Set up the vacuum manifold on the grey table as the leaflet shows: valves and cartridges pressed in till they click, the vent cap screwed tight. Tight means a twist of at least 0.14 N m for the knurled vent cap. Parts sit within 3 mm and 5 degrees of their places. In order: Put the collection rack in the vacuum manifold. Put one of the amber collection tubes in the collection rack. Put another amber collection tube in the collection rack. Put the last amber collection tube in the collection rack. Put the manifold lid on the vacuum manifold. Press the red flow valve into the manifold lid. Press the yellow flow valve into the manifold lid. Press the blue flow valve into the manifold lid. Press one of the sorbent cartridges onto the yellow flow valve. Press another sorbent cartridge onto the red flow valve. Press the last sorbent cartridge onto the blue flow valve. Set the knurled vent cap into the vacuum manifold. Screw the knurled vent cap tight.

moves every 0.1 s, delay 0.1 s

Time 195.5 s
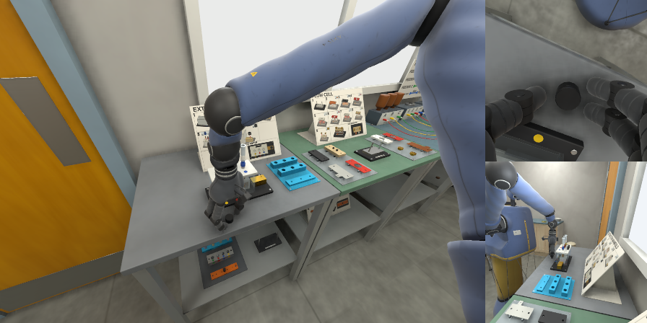C534 R483616335500600500426500432041t500467676i515531678m485531678e583485347 E499534

hold
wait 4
Rt500505500i500496500m500495500
hold
Ri500496500
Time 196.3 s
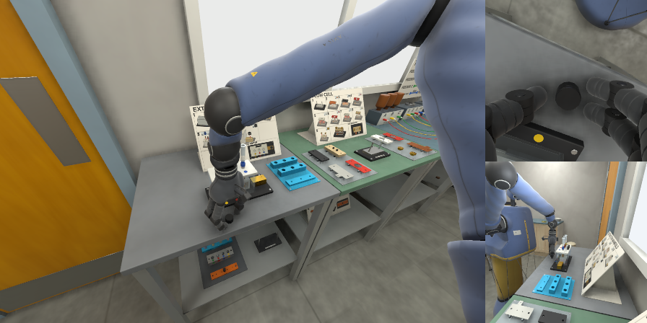C534 R483616334500600500426500432038t500469676i515530678m485530678e582485347 E499534

Rt500505500i500496500m500495500
Ri500496500m500495500
Rt500505500i500496500m500495500
Rt500505500i500496500m500495500
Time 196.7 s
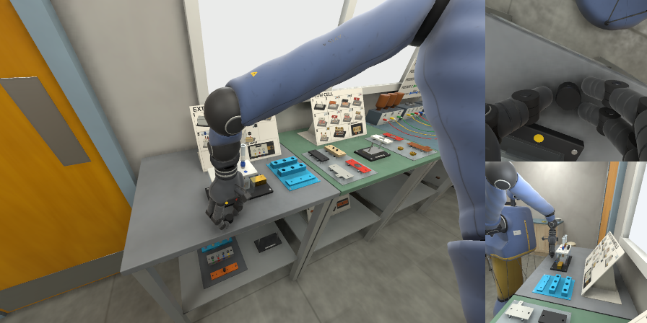C534 R483616334500600500426500432027t500475676i515525678m485524678e582485347 E499534

Ri500496500m500495500
Rt500504500i500496500m500495500
Rt500499500i500496500m500499500
Ri500496500m500501500
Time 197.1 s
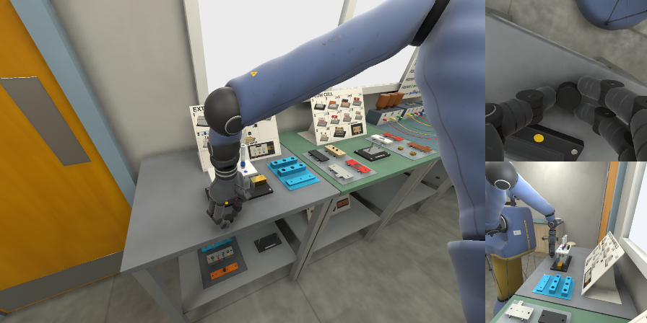C534 R483615334500600500426500432020t500478677i515521678m485520678e582485347 E499534

Rt500503499i500499500m500498499
Rt500508498i500497499m500494498
Rt500511497i500496498m500492498
Rt500509497i500495498m500493498
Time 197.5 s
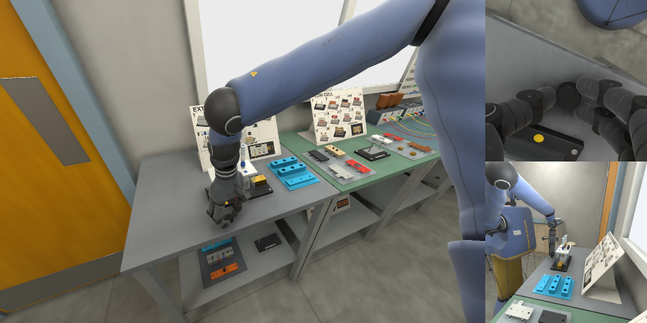C534 R483616334500600500426500432018t500479676i515520678m485519678e582485347 E499534

Ri500494498
Rm500493498
hold
R500497499t500508497
R500492499i500493498
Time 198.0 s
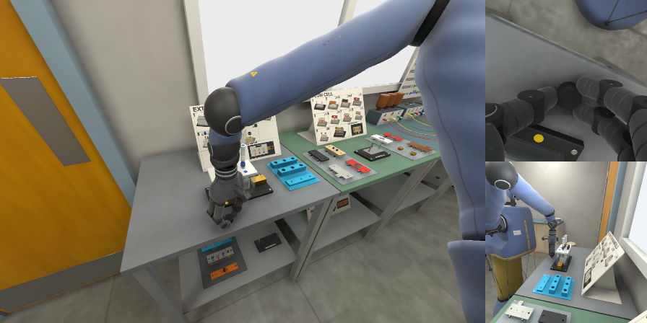C534 R483615334500600500426500432017t500480676i515520678m485519678e582485347 E499534

R500488498t500509497m500492498
R500485498m500492497
R505483496500495499500
R515481492500487499500m500492497
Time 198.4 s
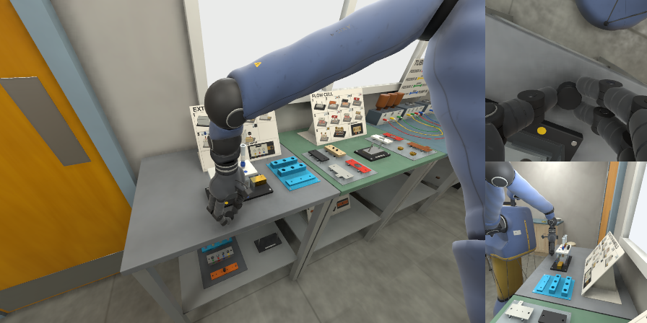C534 R484610334500600500427500432017t500480676i515520678m485519678e584483345 E499534

R525479491500480500500e533487480
R534475494500475500500t500510496i500492497m500492497e544487474
R537472501500473500500t500511496m500491497e547490472
R536472509499472500500e547493471
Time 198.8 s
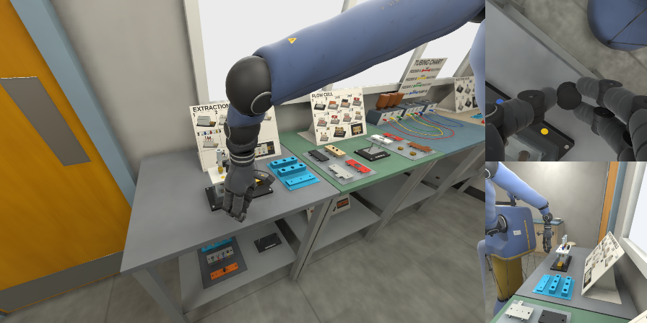C534 R496601332500600501452501413017t500480676i515520678m485518678e596477336 E499534

R534473517499472499500
R532474524500472499500
R528476529500472499500
R525479533500472499500e521497483
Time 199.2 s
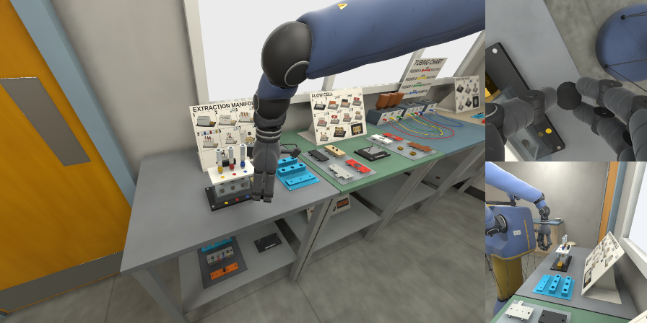C534 R511590340499600500491500400016t500480676i515520678m485518678e615474324 E499534

R521480537500471499500e513496487
R516482541501472499500e506496492
R509486544501472499500e497496499
R502490546501472499500e487496506
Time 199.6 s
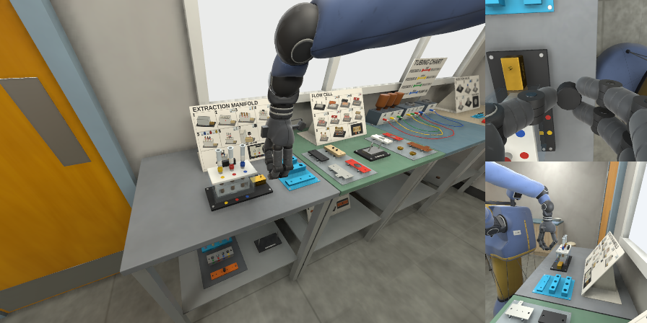C534 R519582357499600500533500406016t500480676i515520678m485518678e621473318 E499534

R492495545501472499500e479497512
R483500540501473499500e473498517
R479504531502478500500e474499517
R483506518502486500500
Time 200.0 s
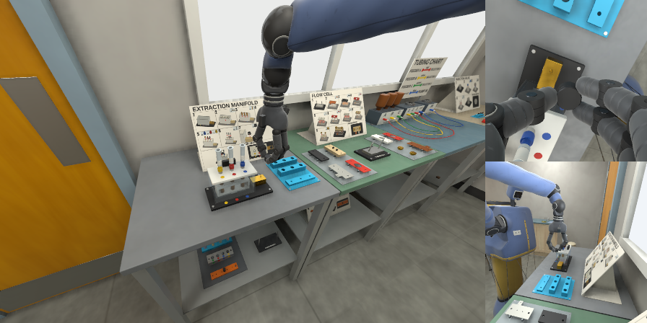C534 R516581374500600499568499426016t500480676i515520678m485518678e612472323 E499534

R490511508501493500500
R495519502501497500500
R498526500
R499529500
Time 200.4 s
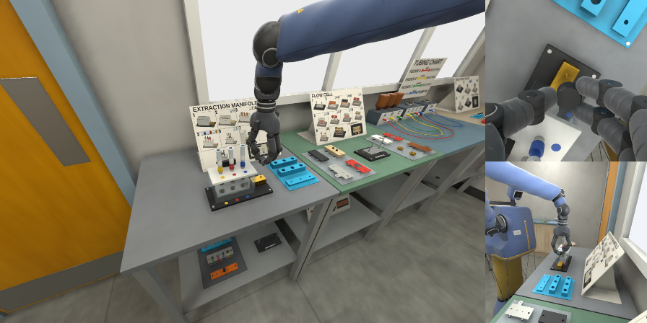C534 R512588378500600500575500434016t500480676i515520678m485518678e607473328 E499534

R499527499
R498522499e501511508
R498514499
R499505498
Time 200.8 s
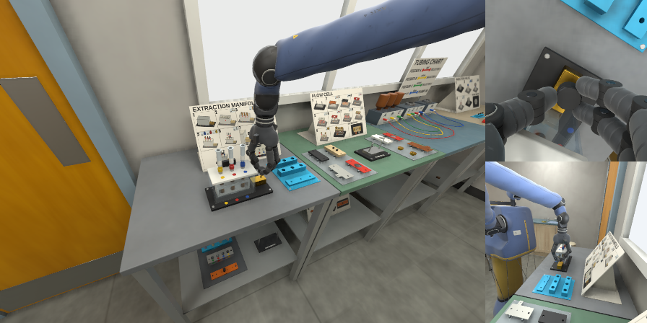C534 R512599378500600500575500433016t500480676i515520678m485518678e607479332 E499534

hold
hold
hold
hold
R499501499
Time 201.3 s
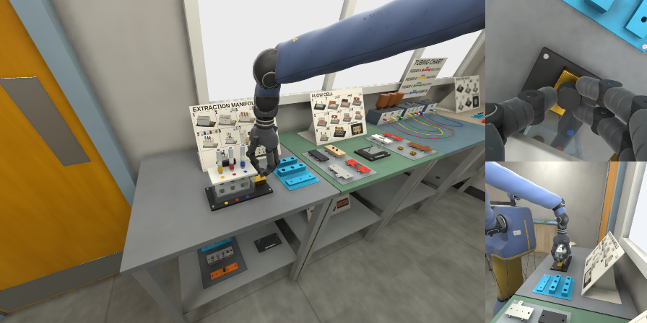C534 R512600378500600500575500433016t500480676i515520678m485518678e607479333 E499534

R499504499
R499505499
R499504499
R499504498
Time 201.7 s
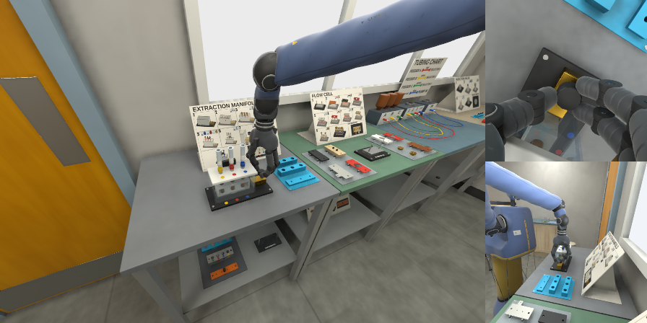C534 R512602378500600500575500433016t500480676i515520678m485518678e607480333 E499534

R499504498
R499504499
R499503499
R499503499
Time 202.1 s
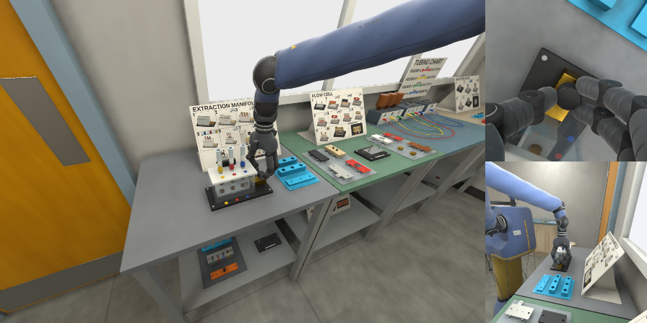C534 R512604378500600500575500433016t500480676i515520678m485518678e607482334 E499534

R499502499
hold
R499499499
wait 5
R500498500500504500500
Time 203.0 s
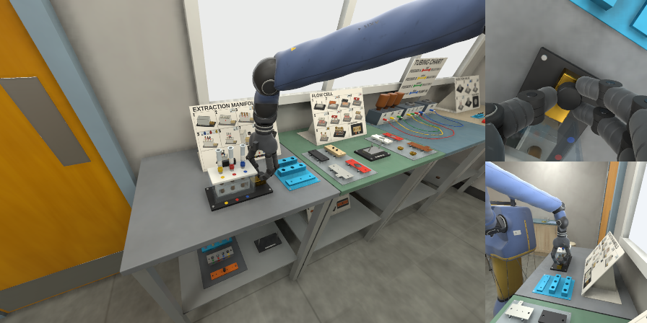C534 R512605378500600500575500433016t500480676i515519677m485518678e607482335 E499534

R500498500500508500500
R500498500500512500500
R500498500500515500500
R500498500501516500500
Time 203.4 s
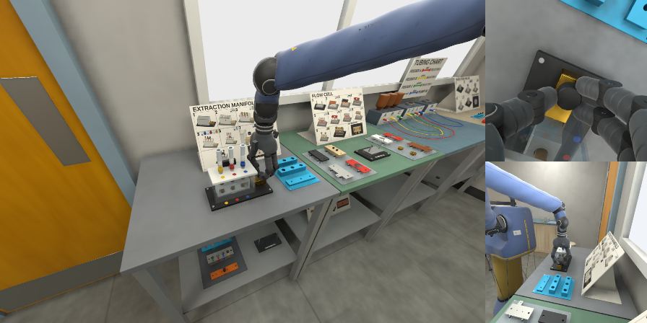C534 R512604378500600500565500424016t500480676i515519677m485518678e608483335 E499534

R500498500501517499500
R500499499500516499500
R500499500500514500500e502503501
R500498500500511500500
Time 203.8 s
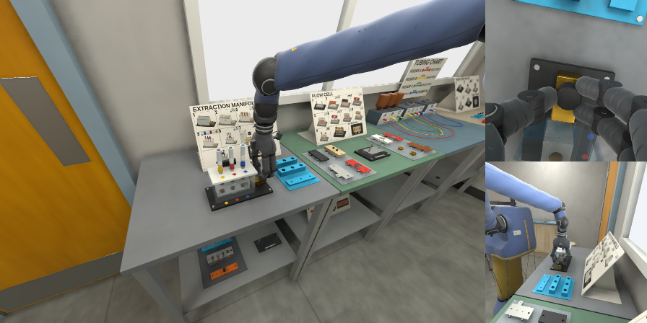C534 R513605378500600500546500411016t500480676i515519677m485518678e608485336 E499534

R500498499500507500500
hold
hold
Rt500508497i500494498m500493497
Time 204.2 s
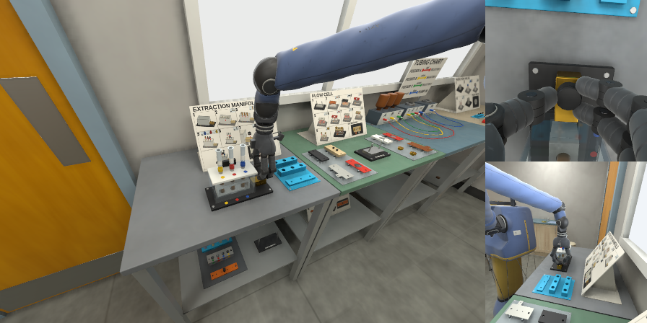C534 R513605378500600500538500408017t500479676i515520677m485519678e609485336 E499534

R500499499t500503499i500498499m500497499
Rt500499500i500501500m500501500
R499500499t500498500i500502500m500502500
R499501499t500497500i500503500m500503500
R498500497t500496500i500505500m500504500
R496499495t500488500i500513500m500514500
R496498494t500482500i500518500m500519500
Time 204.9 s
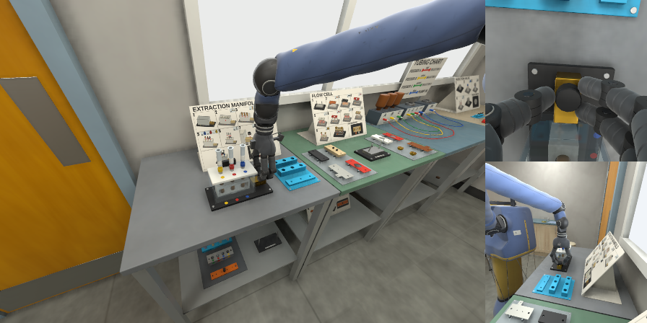C534 R513605378500600500538500408023t500476676i515523677m485522678e609485336 E499534

R497499493
R498499493
R499499493i500503500
R500498494
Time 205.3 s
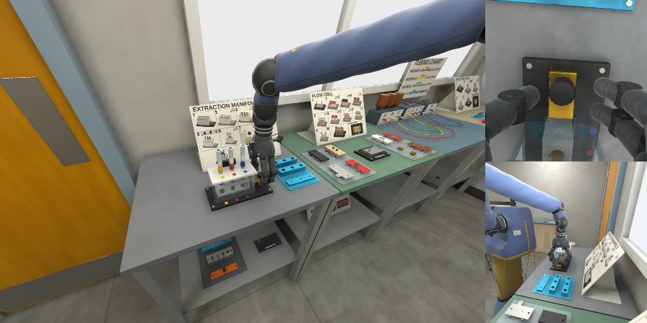C534 R512605375500600500538500408058t500459677i515539678m485539678e609485336 E499534

R501498494
R501499493
R501499493
R501499494
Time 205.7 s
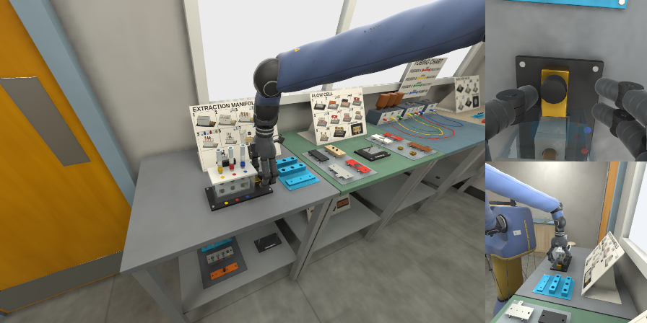C534 R512605373500600500538500408059t500458676i515540678m485541678e610485335 E499534

R501499494
R501499493
R502499495
R504499498t500504500
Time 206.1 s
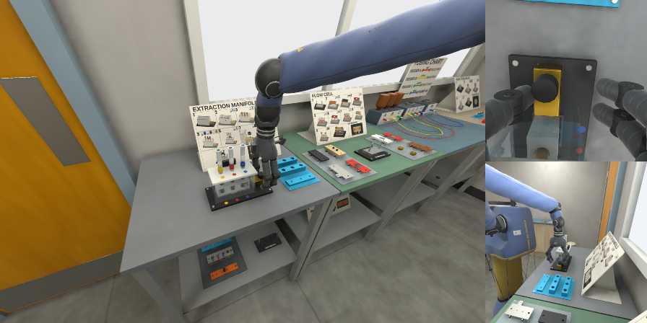C534 R513605371500600500538500408063t500455677i515540678m485541678e611485335 E499534

R505499500t500506500
R506499501t500507500
R506500501t500509499
R506500500e503500498
